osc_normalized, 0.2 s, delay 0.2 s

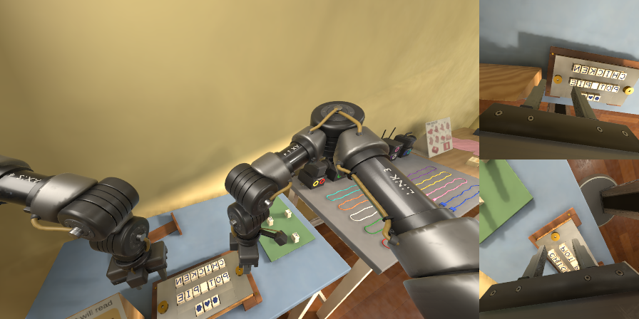R 372 -81 162, 0 0 -100, -99 14 0, 50. L 369 179 162, 0 1 -100, 15 -99 -1, 50. Base. Camera 138 -17 666, 83 -16 -54, -19 -98 0

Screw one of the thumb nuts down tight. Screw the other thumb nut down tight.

[-0.006, -0.008, 0.013, 0.000, 0.000, 0.000, 0.09, 0.006, -0.002, 0.019, 0.000, 0.000, 0.000, 0.09, 0.000, 0.000, 0.000]
